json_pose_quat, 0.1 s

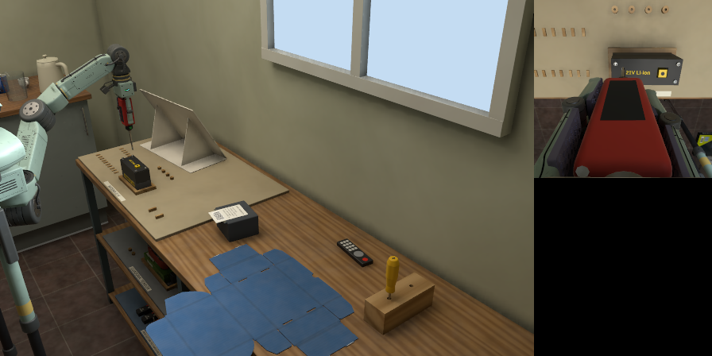R 760 114 276, -1 0 -100, -28 -96 0, 42. Base. Camera -389 -1543 980, 68 57 -45, 63 -78 -3
{"arm": {"position": [0.760, 0.114, 0.276], "rotation": [0.001, 0.990, -0.140, -0.004], "gripper": 0.042}, "base": [0.000, 0.000, 0.000]}

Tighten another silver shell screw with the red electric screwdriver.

{"arm": {"position": [0.764, 0.127, 0.265], "rotation": [-0.003, 0.989, -0.145, -0.006], "gripper": 0.031}}
